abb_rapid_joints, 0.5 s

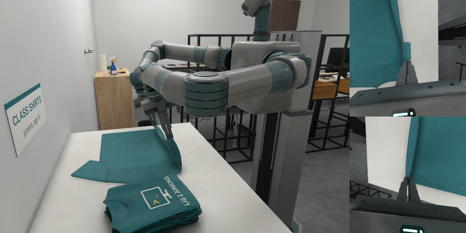R joints 101 46 -118 111 -75 77 -31, 485 -262 50, -29 0 -96, 96 0 -29, 5. L joints 87 28 -88 109 -77 94 -8, 482 83 118, -27 0 -96, -96 1 27, 3. Torso joints 625. Base. Camera 680 928 489, -24 -92 -32, -97 25 0
T_ROB_R: MoveAbsJ [100.5,45.7,-117.8,111.0,-75.0,76.8,-30.8], vmax, fine, tool0;
T_ROB_R: g_MoveTo 5.4;
T_ROB_L: MoveAbsJ [87.1,28.0,-87.8,109.3,-76.9,93.9,-8.4], vmax, fine, tool0;
T_ROB_L: g_MoveTo 3.4;
Set_torso [624.7];
Set_base [0.0,0.0,0.0];

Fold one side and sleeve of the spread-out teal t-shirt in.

T_ROB_R: MoveAbsJ [99.8,44.3,-117.2,106.8,-72.1,78.9,-33.9], vmax, fine, tool0;
T_ROB_R: g_MoveTo 7.1;
T_ROB_L: MoveAbsJ [87.0,26.5,-87.5,101.9,-75.4,95.9,-13.9], vmax, fine, tool0;
T_ROB_L: g_MoveTo 1.1;
